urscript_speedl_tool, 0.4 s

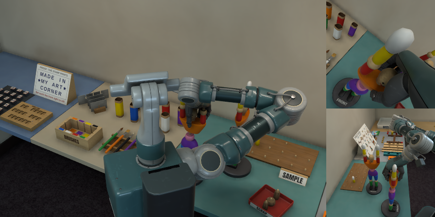R 107 892 1220, -4 100 1, 45 1 89, 39, tips 15 18 124, 21 73 126, 4 73 126, -12 71 121, -28 69 109. Base. Camera 1187, 0 57 82, 100 1 0

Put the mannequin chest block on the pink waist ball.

speedl(in_tool([0.021, 0.005, 0.012, 0.00, 0.00, 0.00]), a=5)
rq_move(191)
set_thumb([0.000, -0.001, 0.000])
set_index([0.001, 0.002, 0.000])
set_middle([0.000, 0.000, 0.000])
set_ring([0.000, 0.000, 0.000])
set_little([0.000, 0.000, 0.000])
set_base([0.000, 0.000, 0.000])
